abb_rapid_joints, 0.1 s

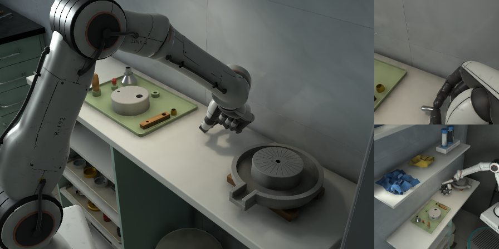R joints -15 24 106 47 39 -54, 606 309 29, -28 40 -87, 90 42 -10, 0, tips 25 52 155, 26 78 157, 9 64 92, -14 60 82, -31 59 74. Torso joints 452. Camera 92 -653 728, 35 77 -53, 91 -42 0
MoveAbsJ [-14.7,23.6,105.6,47.4,39.4,-53.7], vmax, fine, tool0;
g_MoveTo 0.0;
Set_thumb [25.0,52.2,154.5];
Set_index [26.5,78.3,157.1];
Set_middle [9.3,63.8,91.5];
Set_ring [-14.2,60.2,81.6];
Set_little [-30.7,58.7,74.1];
Set_torso [451.7];

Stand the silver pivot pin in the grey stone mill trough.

MoveAbsJ [-17.0,24.3,99.6,26.1,43.4,-37.5], vmax, fine, tool0;
g_MoveTo 0.1;
Set_thumb [26.0,59.2,151.5];
Set_index [27.5,71.3,154.1];
Set_middle [9.3,64.1,90.0];
Set_ring [-14.2,61.1,79.7];
Set_little [-30.7,59.7,72.1];
